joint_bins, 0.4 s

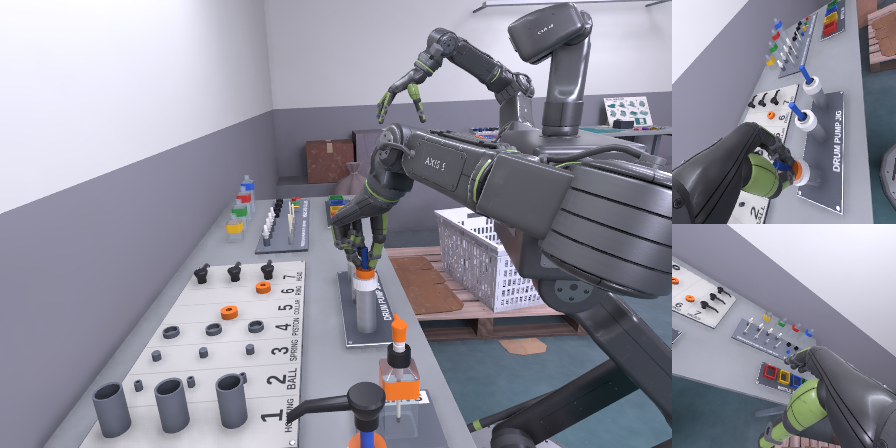R joints 20 118 23 113 117 -83 31, 324 -346 334, 0 0 -100, 100 0 0, 96, tips 15 -12 123, 21 106 124, 4 106 125, -13 107 122, -28 104 102. L joints 128 72 -111 133 95 -63 26, 363 203 135, -4 3 -100, -81 59 4, 5, tips 15 -35 124, 23 -53 124, 6 -57 124, -10 -41 64, -22 -40 57. Torso joints 341. Base. Camera 281 833 413, 20 -93 -31, -98 -19 -4

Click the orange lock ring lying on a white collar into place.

132 125 127 129 127 125 128 255 128 128 128 128 128 128 128 128 128 128 128 128 128 128 128 136 126 138 128 138 120 132 15 128 128 128 128 128 128 128 128 128 128 128 129 128 128 129 128 128 128 128
